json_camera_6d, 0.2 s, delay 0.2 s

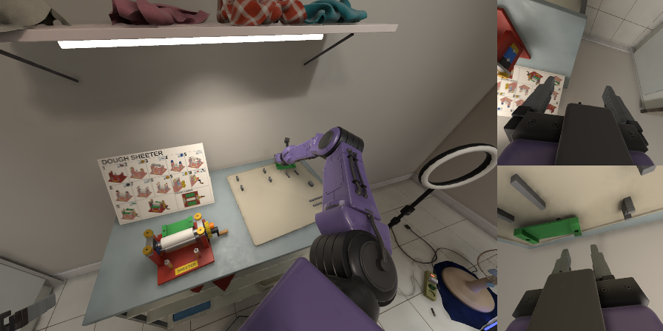R 181 -37 997, -12 6 99, -98 12 -13, 40. L -528 343 384, -22 26 94, -92 26 -29, 94. Base. Head -42 42. Camera 717, 0 -74 -67
{"right": {"position": [0.181, -0.037, 0.997], "rotation": [0.125, 0.991, -0.049, -0.985, 0.118, -0.126], "gripper": 0.040}, "left": {"position": [-0.528, 0.343, 0.384], "rotation": [0.316, 0.931, -0.182, -0.923, 0.257, -0.286], "gripper": 0.094}, "base": [0.000, 0.000, 0.000], "head": [-0.740, 0.732]}

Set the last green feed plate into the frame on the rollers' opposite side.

{"right": {"position": [0.181, -0.013, 1.020], "rotation": [0.124, 0.991, -0.049, -0.985, 0.117, -0.126], "gripper": 0.040}, "left": {"position": [-0.528, 0.343, 0.384], "rotation": [0.316, 0.931, -0.182, -0.923, 0.257, -0.286], "gripper": 0.094}, "base": [0.000, 0.000, 0.000], "head": [-0.739, 0.732]}
